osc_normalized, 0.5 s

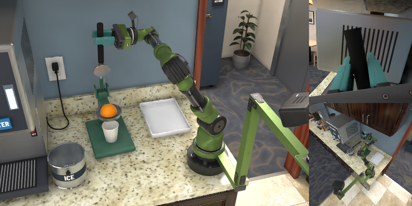R 387 -251 499, 98 14 13, 10 -95 30, 29. Camera 490 976 1040, -21 -79 -57, -97 26 0

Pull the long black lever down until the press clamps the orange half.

[-0.042, 0.570, -0.333, -0.534, -0.159, 0.142, 0.46]
